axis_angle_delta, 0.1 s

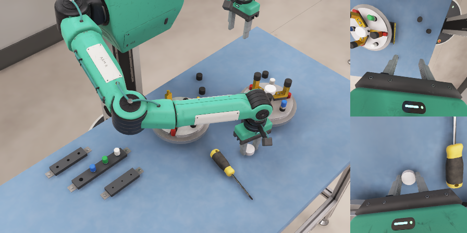R 659 -12 15, 1 0 -100, -26 -97 0, 37. L 395 182 246, 0 -1 -100, -100 0 0, 56. Base. Camera 1135 -741 1116, -50 43 -75, 66 75 0

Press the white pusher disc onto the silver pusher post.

right position: -0.2 -0.1 1.6; rotation: 0.58 -0.78 0.24 0.1; gripper: 0.0
left position: 0.0 0.0 0.0
base: 0.0 0.0 0.0
